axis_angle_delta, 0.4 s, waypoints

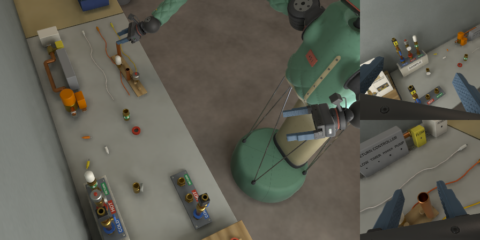R 785 -752 156, 77 -37 -52, -43 -90 0, 53. L 567 257 661, 82 -42 -38, -55 -75 -38, 110. Base. Camera 1135 555 1523, -27 -44 -86, -90 43 6

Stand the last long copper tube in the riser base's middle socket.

right position: 1.3 -0.6 -6.9; rotation: -0.88 0.48 0.00 0.4; gripper: 4.3
left position: 0.0 0.0 0.0
base: 0.0 0.0 0.0
